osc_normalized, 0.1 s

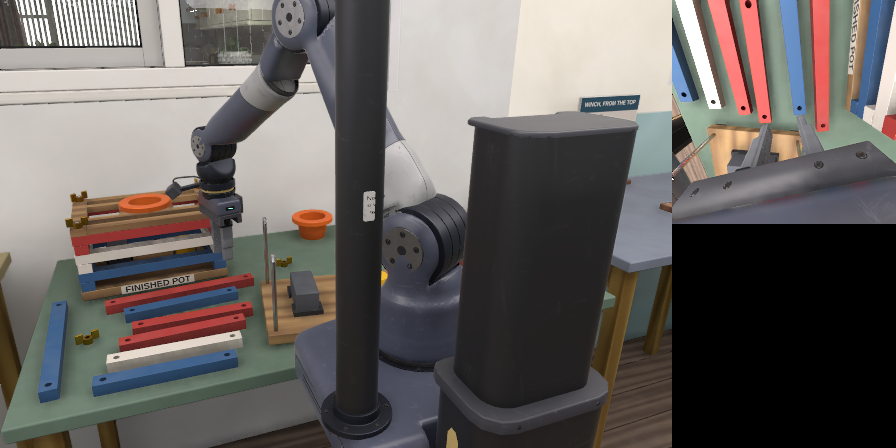R 460 237 131, 0 0 -100, 97 23 0, 37. Base. Camera -545 362 549, 88 -33 -34, -35 -94 0

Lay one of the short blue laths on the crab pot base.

[0.044, 0.129, -0.036, 0.003, 0.005, -0.072, 0.35, 0.000, 0.000, 0.000]
